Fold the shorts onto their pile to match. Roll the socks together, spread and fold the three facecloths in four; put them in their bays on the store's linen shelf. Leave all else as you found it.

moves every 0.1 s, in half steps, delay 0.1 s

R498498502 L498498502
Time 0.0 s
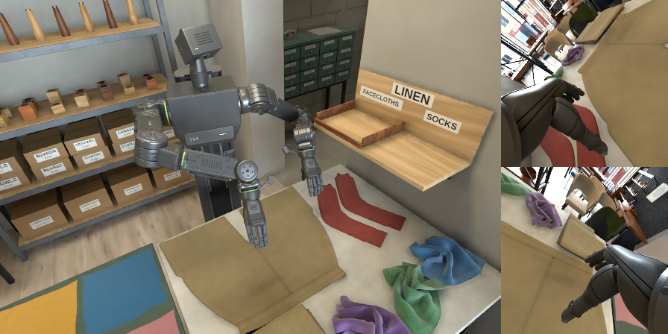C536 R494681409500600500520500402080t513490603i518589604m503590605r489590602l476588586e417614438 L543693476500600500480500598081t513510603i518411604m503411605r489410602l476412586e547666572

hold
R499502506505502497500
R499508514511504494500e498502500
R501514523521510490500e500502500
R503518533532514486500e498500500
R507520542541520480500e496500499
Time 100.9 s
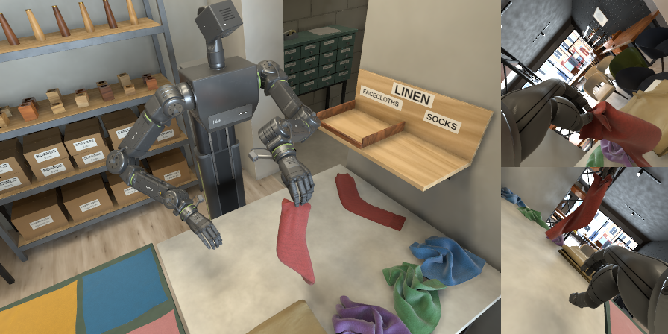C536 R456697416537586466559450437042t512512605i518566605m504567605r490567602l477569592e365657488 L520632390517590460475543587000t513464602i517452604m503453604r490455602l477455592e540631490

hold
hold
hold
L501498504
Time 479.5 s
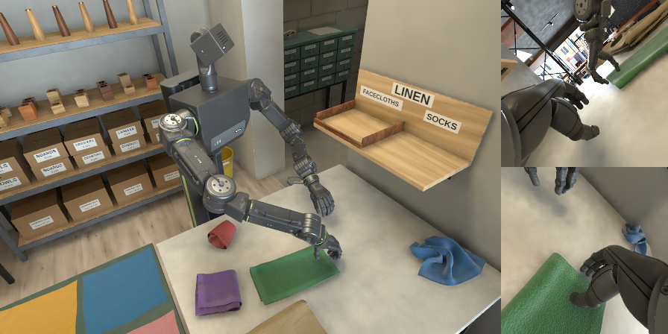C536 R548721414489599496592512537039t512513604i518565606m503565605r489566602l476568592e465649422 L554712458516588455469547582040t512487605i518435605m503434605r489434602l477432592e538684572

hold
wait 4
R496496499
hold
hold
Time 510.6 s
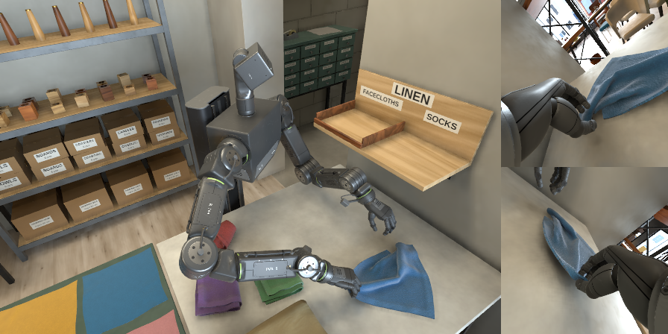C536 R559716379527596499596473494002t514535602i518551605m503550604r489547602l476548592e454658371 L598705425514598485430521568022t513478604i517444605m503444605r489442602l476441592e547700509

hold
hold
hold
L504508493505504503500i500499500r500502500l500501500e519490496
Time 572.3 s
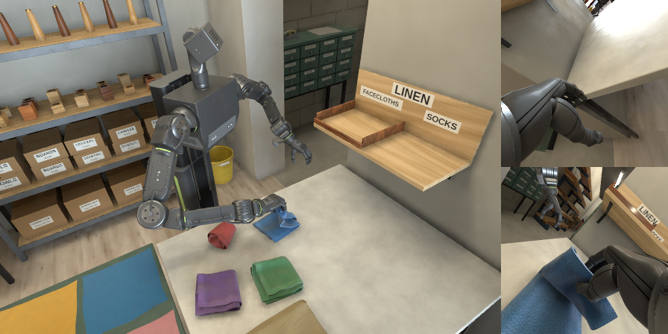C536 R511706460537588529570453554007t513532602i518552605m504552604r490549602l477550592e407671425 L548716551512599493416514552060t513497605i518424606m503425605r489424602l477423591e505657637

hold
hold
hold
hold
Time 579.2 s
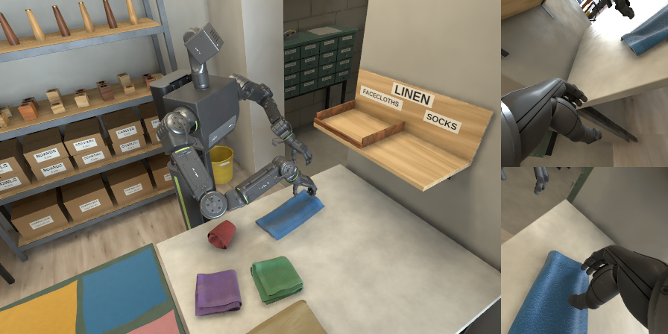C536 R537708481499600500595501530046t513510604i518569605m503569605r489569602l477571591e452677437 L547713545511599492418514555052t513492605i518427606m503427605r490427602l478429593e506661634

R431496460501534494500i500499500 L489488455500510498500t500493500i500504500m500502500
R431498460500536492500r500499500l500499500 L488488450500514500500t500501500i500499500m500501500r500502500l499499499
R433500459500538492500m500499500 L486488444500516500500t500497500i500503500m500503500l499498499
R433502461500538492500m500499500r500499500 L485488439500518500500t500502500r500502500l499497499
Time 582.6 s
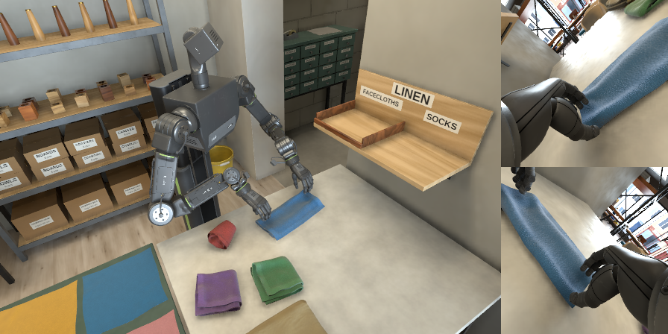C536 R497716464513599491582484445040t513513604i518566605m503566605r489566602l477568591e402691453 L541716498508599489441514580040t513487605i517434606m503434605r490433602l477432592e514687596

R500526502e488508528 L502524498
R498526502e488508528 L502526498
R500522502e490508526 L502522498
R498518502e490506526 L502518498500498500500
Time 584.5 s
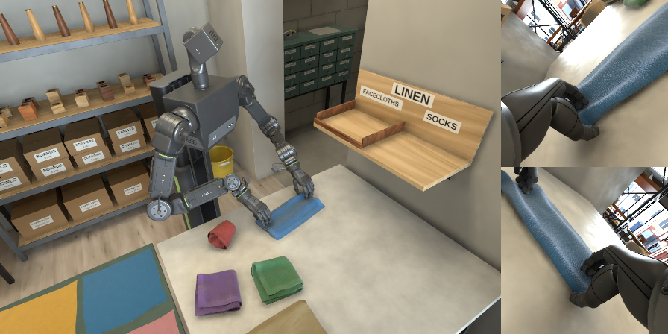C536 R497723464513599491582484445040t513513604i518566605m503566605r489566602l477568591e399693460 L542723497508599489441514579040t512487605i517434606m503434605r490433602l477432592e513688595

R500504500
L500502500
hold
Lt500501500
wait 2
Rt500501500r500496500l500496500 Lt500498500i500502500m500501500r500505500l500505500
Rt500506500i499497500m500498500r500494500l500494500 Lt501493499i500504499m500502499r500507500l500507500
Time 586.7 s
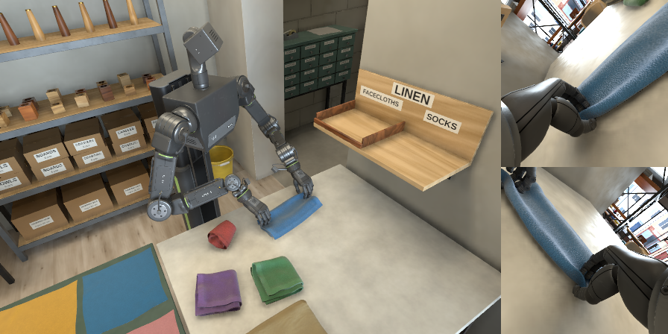C536 R497723464514599491582484445021t513524604i517557605m503558605r489553602l477555591e399693460 L542723497509599489441514579021t513476604i517443605m504442605r490447602l477446592e513688595

Rr500499500 Lt499502500
Rt499497501i500501500r500502500l500502500 Lt499503500i500500501r500497500l500497500
R500502500t499500500i500499500r500501500l500501500 Li500501500m500501500r500495500l500495500
Rt500504499i500497499m500498499r500499500l500499500 L500504500t500501500i501500500m500500501r500497500l500497500
R500504500t500508498i500495499m500497499 Lt500495499i500502499m500501500r500502500l500502500
Lt501490498i500504499m500502499
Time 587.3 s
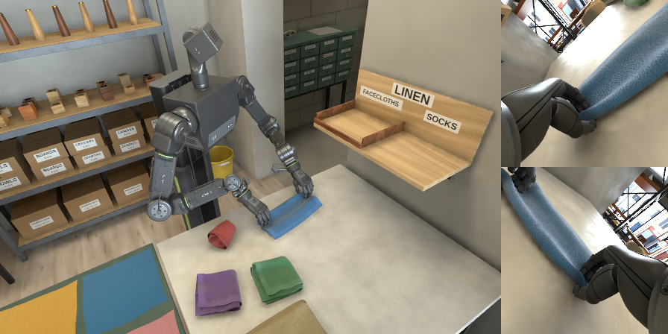C536 R497723464513599491582484445018t513526603i517556605m503558605r489554602l477555591e399693460 L542723497509599489441514579023t513478604i518443605m504442605r490444602l477442592e513688595

Rt500506499m500497500r500499500 Lt501489498i500505499
Rt500505499i500495499r500499500l500499500 L498502502500500500500m500502500
Rm500497500 Lt500495499i500505499r500501500
Rt500504499i500495499r500498500l500499500 L498504502m500502500l500501500
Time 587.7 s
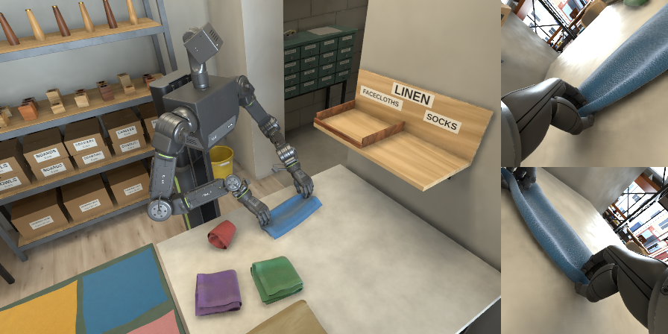C536 R497723464514599491582484445012t513531602i518554605m503557605r489553602l477554591e399693460 L542723497509599489441514579012t514468602i518445605m504443604r490447602l477445592e513688595

Rt501504499m500496499l500499500 Lt500496499i500505499m500503500r500502500l500502500
R498504500t501505499i500495499r500498500l500499500
Rl500499500
Rl500499500 L500504502i500505499r500501500l500501500
Rm500496499r500498500l500499500 Lt500497499m500502500r500501500
Ri500495499 Lt500496499
Rt501505498l500499500 Lm500502500r500501500l500501500
hold
Li500505499m500503500r500502500
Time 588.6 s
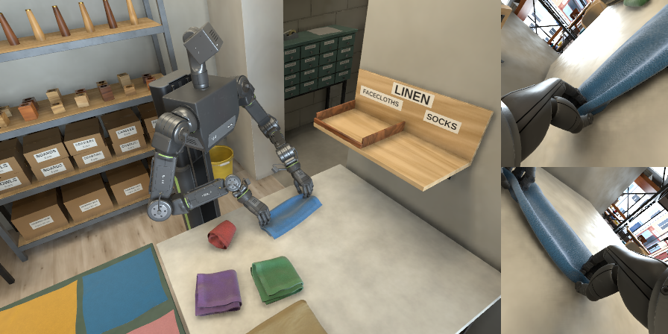C536 R497723463514599491582483445009t513532602i518553605m503555605r489550603l477551591e399693460 L542723497509599488441515579007t513466603i518447605m504446605r490451603l477449592e513688595

Lt500496499l500501500
hold
Li500505499
Lt500495498m500503499l500501500
Lr500501500
Li500506498
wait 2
R500490500500500500500 L498490502498500500500i499505499
R500474500498500498500 L498474500495500497500
R501452496495500493500e500504510 L500454498491500494500
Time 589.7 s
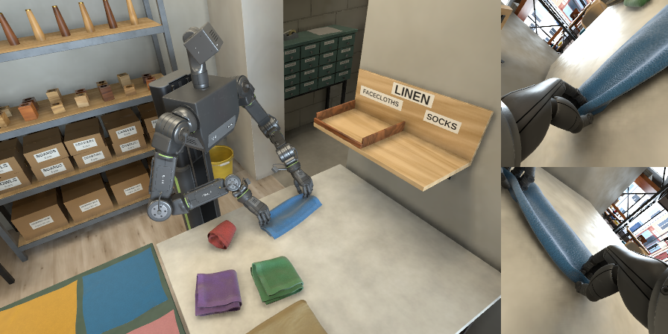C536 R497723463514599491582484445008t513532602i518552605m503554604r489550603l477551591e399693460 L542723497509599488441515579006t513466602i518448605m504447604r490451603l477450592e513688595

R501436494494502490500e498508526 L503438497490500492500
R505428489492502488500i499496499m500498500e498512547 L504428493488500491500r500501500
R508424483490504488500e503516560 L507426487486500489500
R511426476489504485500l500499500e510518568 L511426480486500489500
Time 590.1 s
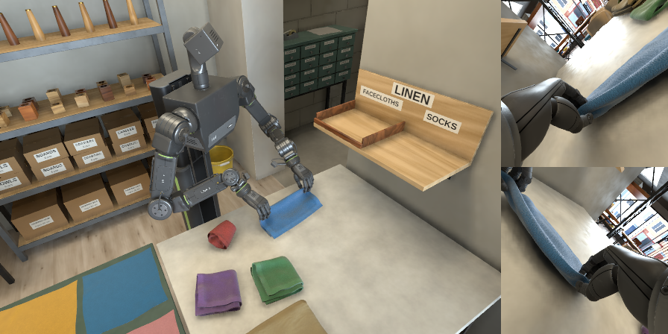C536 R498711462519597487580477445006t513533602i517551605m503553605r489549603l477551591e399694466 L543712496514597481442523578005t513466602i517449605m504448604r490452603l477450592e514687596

R513426470489506485500t500505499r500499500e518520569 L514426474484500488500
R516430465489506485500i500496499e526518569 L517428469486500489500
R519432461489506485500i500495499m500498499e532516550 L518432465486500489500
R519440459489504485500m500497499r500498499l500499500 L521438462486500489500
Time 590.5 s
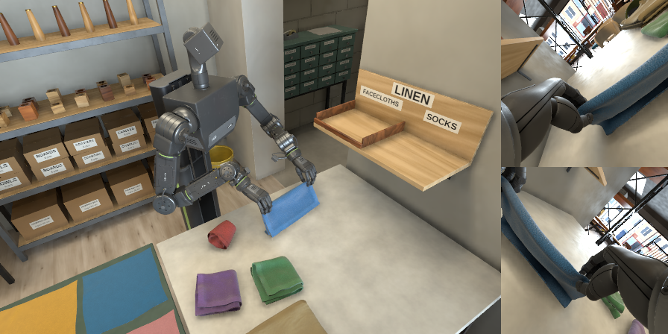C536 R501701457526595482577468445006t513533602i517551605m503553605r489549603l477550591e401697474 L545701491519595475443532576005t513466602i517449605m504448604r490452603l477450592e516687594

R522446456489504485500t501505498 L521444460484500488500
R523452452489504485500t501506498i500494498 L522450456486500491500
R526454448488504487500 L525454452486500491500
R528458445490504488500 L528458449488500491500
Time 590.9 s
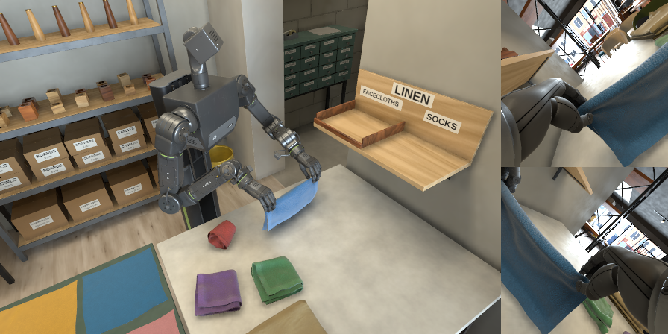C536 R505692450533591476573459445005t513533602i518551605m503552605r489548602l477549591e407698475 L549692485524591467445541573005t513466602i517449605m504448604r490452603l477450592e518687588

R531460441490504488500 L531462443488500491500
R532466437490504488500 L532466439488500491500
R535474436490504488500 L534474440488500491500
R537482434492502490500 L534482440490500492500
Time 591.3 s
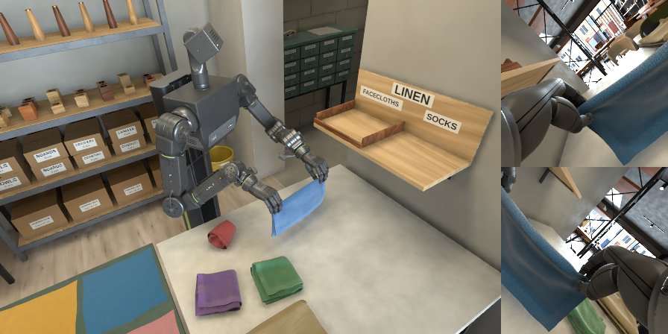C536 R511686440538588470569452446005t513533602i518551605m503552605r489548602l477549591e412698470 L555687475528588462447548570005t513466602i517449605m504448604r490452603l477450592e521687580

R536490438494502490500 L535490442492498492500
R532496448495500493500 L531498452493498494500
R525500460495500495500 L524500464
R515502477 L513500480
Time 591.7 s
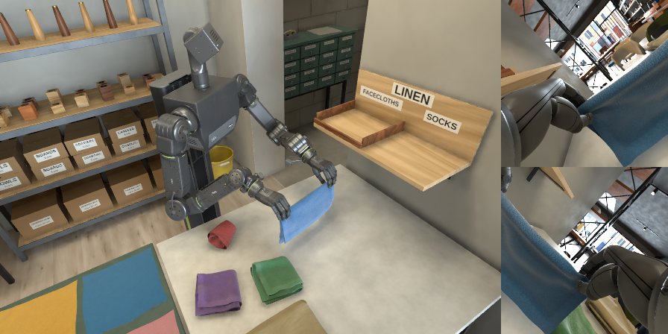C536 R517685429542585467566447447005t513533602i518551605m503552605r489548602l477549591e418697463 L561685465532585458449553568005t513466602i517448605m504448604r490452603l477450592e522686570

R506500489
hold
hold
hold
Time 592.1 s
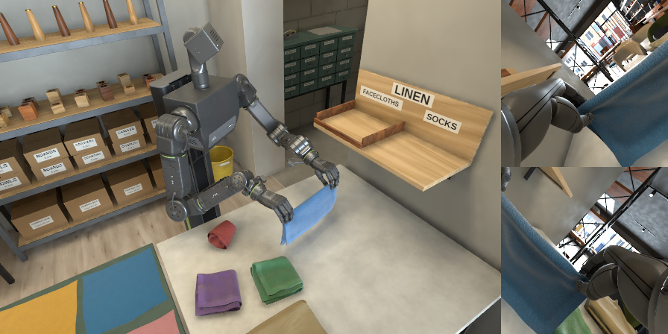C536 R518685428542584466566446448005t513534602i518551605m503552605r489548602l477549591e418697463 L562685464532584457449554567005t513466602i517448605m504448604r490452603l477450592e522686569

hold
L500500502
hold
L502500502
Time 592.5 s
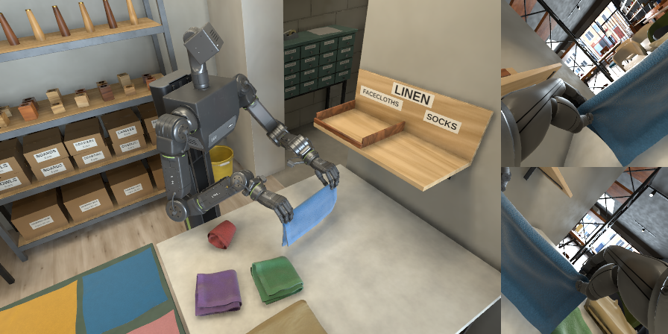C536 R518685428542584466566446448005t513534602i518551605m503552605r489548602l477549591e418697463 L562685464532584457449554567005t513466602i517448605m504448604r490452603l477450592e522686569

hold
hold
hold
hold
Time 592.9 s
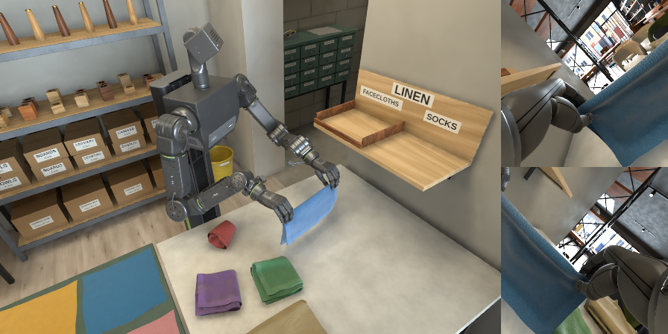C536 R518685428542584466566446448005t513533602i518551605m503552605r489548602l477549591e418697463 L562685464532584457449554567005t513466602i517448605m504448604r490452603l477450592e522686569

hold
hold
hold
hold
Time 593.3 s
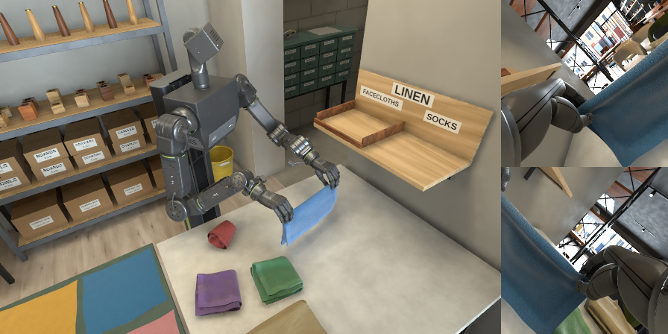C536 R518685428542584466566446448005t513533602i518551605m503552605r489548602l477549591e418697463 L562685464532584457449554567005t513466602i517448605m504448604r490452603l477450592e522686569

hold
hold
hold
hold
R497510505 L495510505498500498500
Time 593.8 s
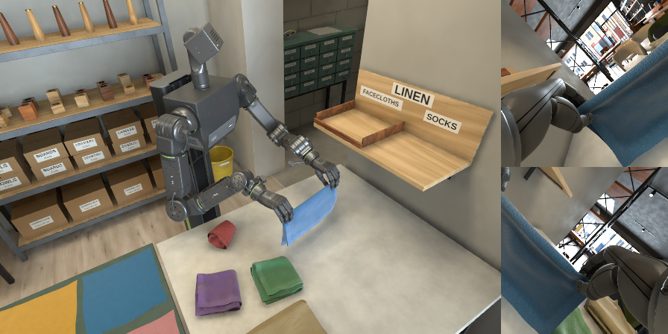C536 R518685428542584466566446448005t513533602i518551605m503552605r489548602l477549591e418697463 L562685464532584457449554567005t513466602i517448605m504448604r490452603l477450592e522686569

R494520509498500498500 L492520508
R489534514 L487534513497498497500
R483538521497500495500 L484538519495498497500
R476538525 L476538525
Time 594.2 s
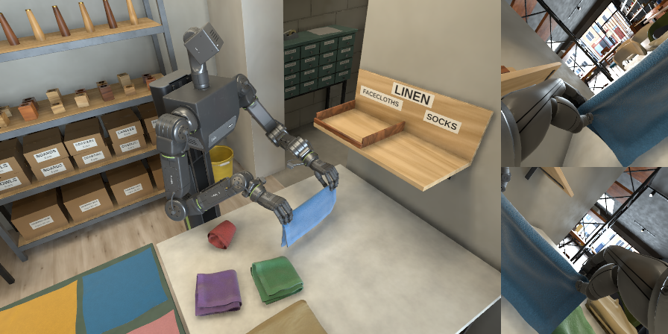C536 R517689429543584466566445448005t513534602i518551605m503552605r489548602l477549591e415698466 L561689465533584456449555566005t513466602i517448605m504448604r490452603l477450592e519688571

R472534533497498497500 L473532531497500497500e473516537
R467528538498496498500 L467528538e474514543
R466524542498494498500 L466524542498500498500e473514547
R464524541498494498500 L464524543e469514547
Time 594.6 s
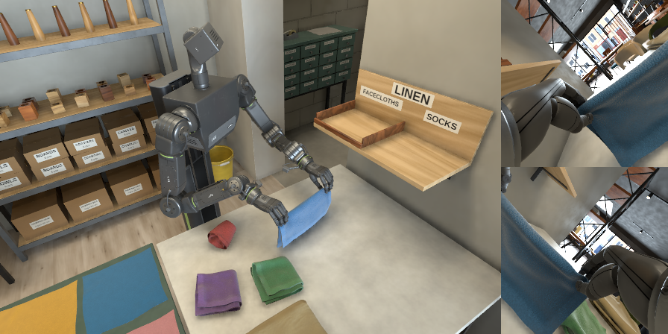C536 R513694434545582465565443450005t513534602i518551605m503552605r489548602l477549591e407698472 L557694470535582455450557565005t513466602i517448605m504448604r490452603l477450592e514691578

R464524541498494498500 L464524541
R465526539 L466526542
R467526540500494500500e451488526 L467526540
R467528540e453486527 L469526540
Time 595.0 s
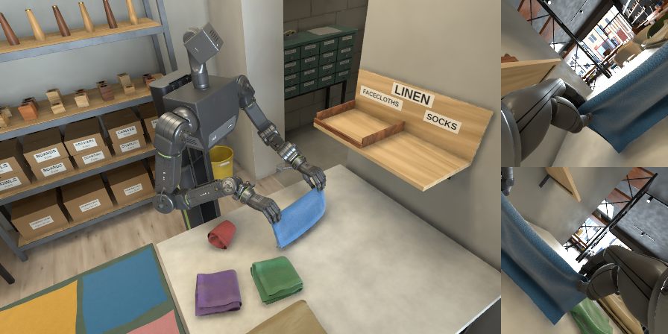C536 R508698440547582466566442452005t513534602i518551605m503552605r489548602l477549591e401697476 L552698476535582455450557565005t513466602i517448605m504448604r490452603l477450592e510692583

R467528540500494500500e455486527 L469528538
R467530538e459486536 L467530538
R470532536 L469532538
R470534536500498500500 L470534536
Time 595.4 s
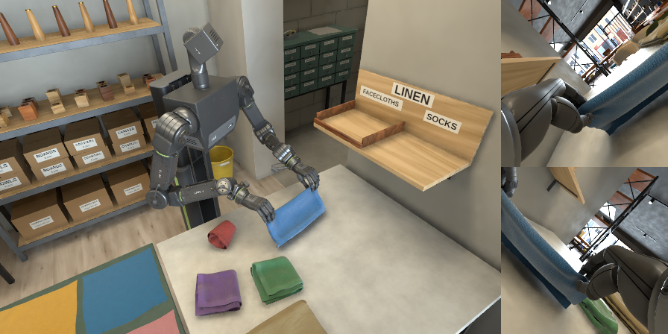C536 R503702446547582468567443454005t513534602i518551605m503552605r489548602l477549591e393695481 L547702482535582455450557565005t513466602i517448605m504448604r490452603l477450592e505694590

R471536537 L472536535
R472536535500498500500 L472536535
R472538533502498502500e469482530 L472538533
R473540531e472482516 L474538533
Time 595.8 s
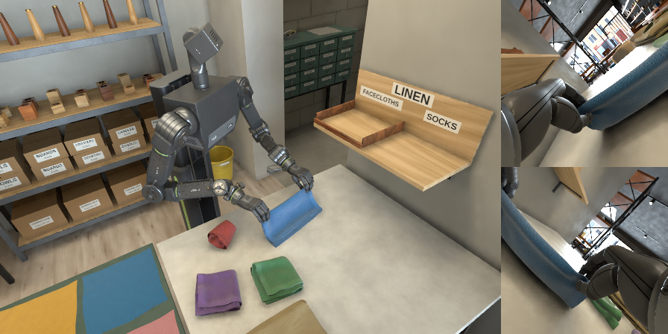C536 R499708451548582468568442454005t513534602i518551605m503552605r489548602l477549591e388692489 L543708487535582455450557565005t513466602i517448605m504448604r490452603l477450592e499694596

R475540531e475482513 L475540531502500502500
R475542529503498503500e477484513 L475542529503500503500
R478542528e479486510 L478542528
R480536524503500505500e484490509 L481538522503500503500
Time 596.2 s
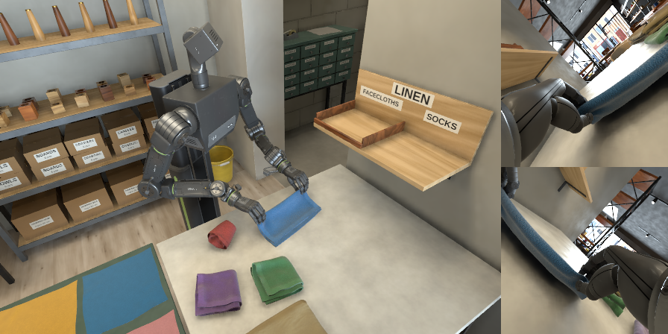C536 R495714456547583469569444454005t514534602i518551605m503552605r489548602l477549591e384689492 L539714493535582455450557565005t513466602i517448605m504448604r490452603l477450592e493694600

R486528517e490494510 L484528517
R491518512e494496509 L490516510
L495508505
hold
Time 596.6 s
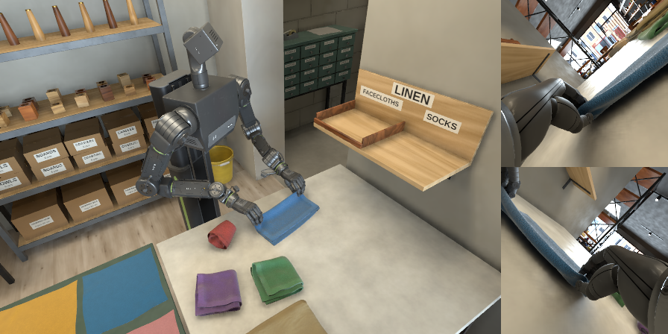C536 R492720460545584470570446454005t514533602i518551605m503552605r489548602l477549591e382688493 L536720496533583456449555566005t513466602i517448605m504448604r490452603l477450592e488694603

hold
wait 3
R494498501t500504499i499496499r501500500l500501501 L497498503t500497499i500504499m500501500r500499500l500499500
R489498504t500499501i500499500m501500500r500503500l500503501 L492498508502502500500t500502501i500501500m500500501r500497500l500497500
R484496507500498502500t499488502i500507500m500507500r500509500l500509500 L489496514t500513502i500493500m500493501r500492499l499490500
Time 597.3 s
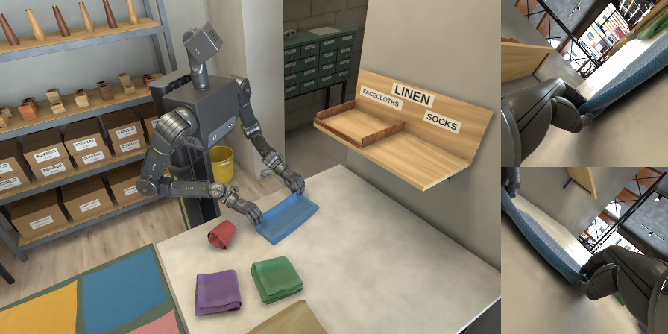C536 R492720460545584470570446453006t513533603i518551605m503552605r490548602l477550592e381687494 L536720496533584456449555566005t513466602i517448605m504448605r490451603l477450592e488694603

R481496512501498504500t499491502i500503500m500502501r500506500l500506500 L486496517t499510502i500497500m500498500r500494499l500494500
R479494514505496505500t499487501i500508500m500507500r500509500l501507500 L484494519t499514501i500492500m500493500r500491500l500492500
R478494516505496507500t500496500i500502500m500501500r500503500l500503500 L483494521t500505500i500498500m500499500r500496500l501498500
R479494514507496508500t500493500i500506500m500506500r500507500l500508500 L483492521t500507500i500493500m500494500r500493500l501493500
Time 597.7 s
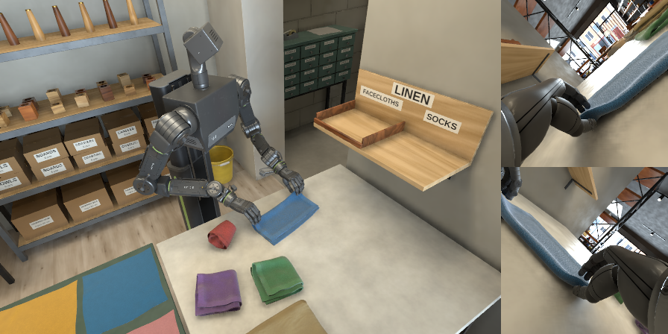C536 R489720462544585471571447454020t512523605i518556605m503556605r489556602l477557592e379686493 L534720498533584457449554567021t513477604i517444605m504443605r490444602l476442592e488693605

R483492513504496509500t500499500i500501500m500501500r500502500l500503500 L486492519t500501500i500498500m500499500r500498500l500498500
R490490508506494510500t500494500i500506500m500506500r500506500l500507500 L486492515502498502500t500506500i500494500m500494500r500494500l500494500
R495488503506492510500t500498500i500502500m500501500r500501500l500501500 L489490514505498503500t500502500i500498500m500498500r500498500l500498500
R500488500506490511500t500496500i500504500m500504500r500504500l500504500 L492486510507496506500t500504500i500496500m500496500r500496500l500496500
